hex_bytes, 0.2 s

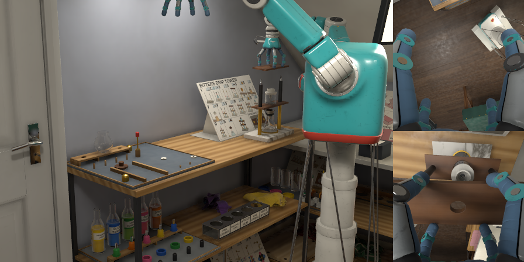R 355 279 2473, 0 100 -1, 99 0 13, 97, tips 0 -55 124, 53 0 124, 0 55 124, -53 0 124. L -35 27 1709, 0 100 0, 31 0 95, 126, tips 0 73 123, 73 0 123, 0 -73 123, -73 0 123. Base. Camera 1493, 0 24 97, 100 0 0

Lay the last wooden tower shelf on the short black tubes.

84F8439407E57EB87B59B800800800800800800800800800800800800800800800800800800000800800800800800800800800800800800800800800800
